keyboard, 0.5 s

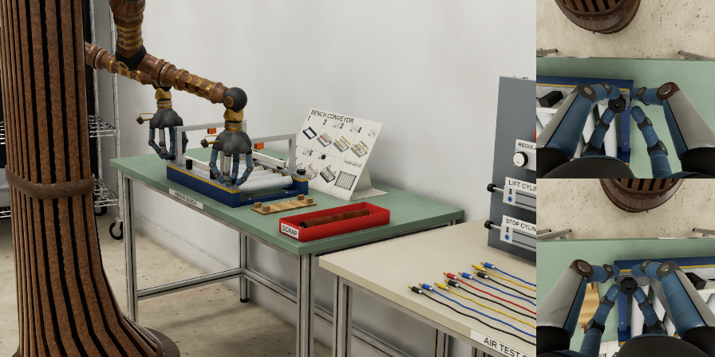R -127 671 2657, -7 99 11, 19 -10 98, 43, tips 0 -27 178, 27 -1 178, -3 35 182, -27 0 180. L -385 671 3054, 7 99 -11, -98 9 19, 43, tips 0 25 178, 26 0 179, 3 -38 182, -27 0 178. Base. Camera 1568, 0 24 97, 100 0 0

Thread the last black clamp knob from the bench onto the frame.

R> a17 f4 s21 z51 thumb 0 -29 0 index 29 1 0 middle 3 35 -5 ring -33 0 0 L> a20 f3 w16 z51 thumb 0 32 1 index 31 0 0 middle -2 -35 -3 ring -29 0 1
